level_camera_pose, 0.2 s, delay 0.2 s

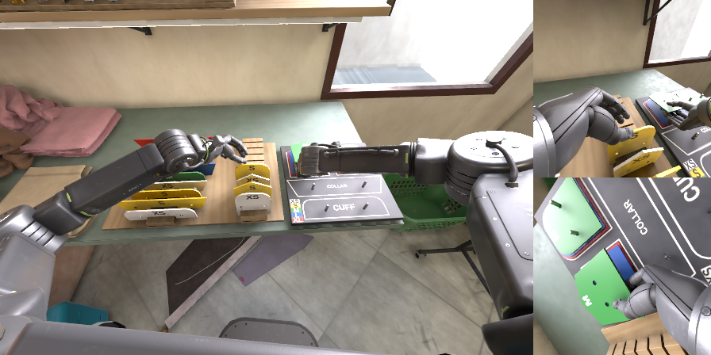R 125 510 497, -18 29 94, 29 93 -23, 0, tips 14 35 103, 18 46 105, 4 42 105, -11 38 102, -23 41 92. L -65 423 415, 66 75 4, 5 0 -100, 14, tips 12 -26 105, 20 -52 105, 5 -53 105, -8 -33 56, -18 -33 50. Base. Head 4 51. Camera 582, 0 78 63, 100 0 0
R531627374482529594529593477000t500500500i500500500m500500500r500500500l500500500 L484606354566575504505500400014t500500500i500500500m500500500r500500500l500500500 B500500500 E500500

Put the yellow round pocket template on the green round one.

R531627374484532594531592474000t499530482i498478488m501490494r501498499l500501500 L485608354566575504505500400015t500500499l500500499 E501500
